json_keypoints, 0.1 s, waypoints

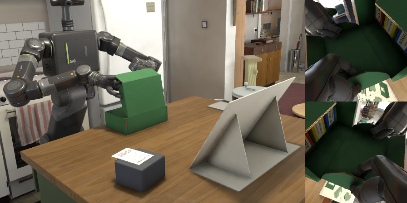R 568 -112 164, 90 -28 -34, 30 96 0, 0, tips 16 42 122, 24 54 124, 9 54 123, -10 43 56, -22 42 51. L 576 90 162, 92 20 -34, -21 98 0, 0, tips 14 -42 122, 20 -54 124, 4 -53 123, -10 -43 56, -22 -42 51. Base. Camera 1609 -944 521, -69 67 -28, 71 71 -4
{"right": {"points": [460.1, -79.0, 205.3, 564.8, -121.8, 164.2, 570.8, -102.7, 164.2], "thumb": [16.4, 42.2, 122.2], "index": [24.3, 54.4, 123.7], "middle": [8.9, 53.9, 122.7], "ring": [-10.0, 43.0, 55.7], "little": [-22.0, 41.8, 50.6]}, "left": {"points": [465.2, 66.1, 202.3, 573.5, 99.8, 161.7, 577.7, 80.3, 161.7], "thumb": [14.2, -41.9, 122.1], "index": [20.2, -54.4, 123.5], "middle": [4.5, -53.5, 122.6], "ring": [-10.3, -42.5, 55.8], "little": [-21.9, -41.9, 51.0]}, "base": [0.0, 0.0, 0.000]}

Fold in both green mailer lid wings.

{"right": {"points": [418.3, -94.7, 144.8, 534.2, -125.7, 134.2, 537.7, -106.0, 134.2], "thumb": [19.4, 68.0, 108.4], "index": [20.4, 41.4, 117.2], "middle": [5.1, 41.6, 115.1], "ring": [-10.4, 42.4, 55.8], "little": [-21.4, 41.2, 51.1]}, "left": {"points": [421.2, 85.8, 141.8, 539.3, 107.1, 131.7, 541.2, 87.2, 131.7], "thumb": [18.7, -68.6, 108.2], "index": [20.0, -40.1, 116.7], "middle": [5.5, -43.3, 117.4], "ring": [-10.5, -42.5, 55.9], "little": [-21.0, -40.2, 52.7]}, "base": [0.1, -0.2, 0.000]}
